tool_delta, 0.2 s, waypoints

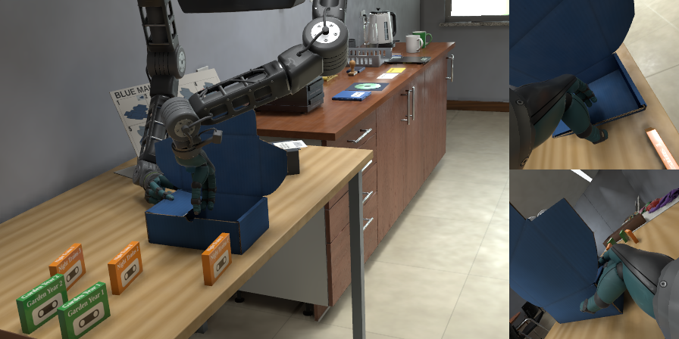R -222 571 1572, 83 16 -54, -51 -22 -84, 53, tips 15 2 124, 15 96 125, 6 43 77, -10 40 66. L -155 542 1411, -7 97 -24, -22 -25 -94, 60, tips 16 -5 124, 21 -82 126, 5 -78 126, -13 -80 122. Base. Camera 644, -2 31 95, 100 7 0

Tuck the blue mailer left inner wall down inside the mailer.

R497500499500500501499t500500500i496499500m500501502r500500500 L473496484508507460512t500502500i500493499m499490500r501491500 B500500500
